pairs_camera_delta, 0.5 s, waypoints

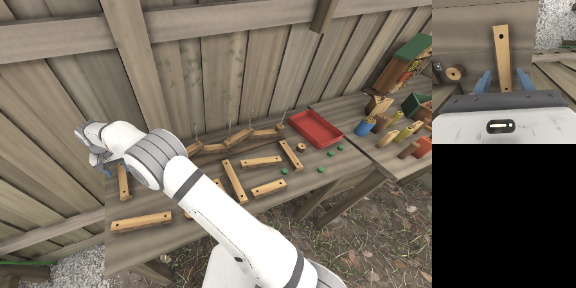R -404 113 756, 0 67 74, -92 30 -27, 58. Base. Head 16 48. Camera 713, 0 -67 -74

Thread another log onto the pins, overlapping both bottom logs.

position x=+0 y=+37 z=+41 rotation rx=+0.0 ry=+0.0 rz=+0.0 | base forward=+0 left=+0 turn_left=+0.0 | head pan=-0.1 tilt=+0.0
